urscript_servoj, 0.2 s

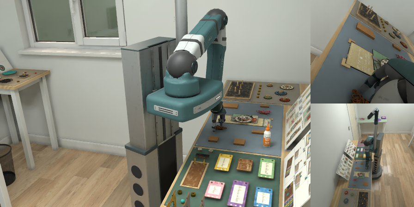R joints -97 63 129 -50 9, -9 399 19, -9 2 -100, 0 100 2, 39, tips 15 10 124, 15 84 125, 6 43 75. Torso joints 776. Base. Camera 785 -1009 807, -61 70 -37, 77 63 -6
servoj([-1.6913, 1.0997, 2.2470, -0.8759, 0.1521])
rq_move(153)
set_thumb([0.015, 0.010, 0.124])
set_index([0.015, 0.084, 0.125])
set_middle([0.006, 0.043, 0.075])
set_torso([0.776])
set_base([0.000, 0.000, 0.0000])

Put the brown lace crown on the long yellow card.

servoj([-1.6932, 1.0984, 2.2482, -0.8763, 0.1534])
rq_move(163)
set_thumb([0.015, 0.014, 0.124])
set_index([0.015, 0.078, 0.125])
set_base([0.000, 0.000, 0.0004])
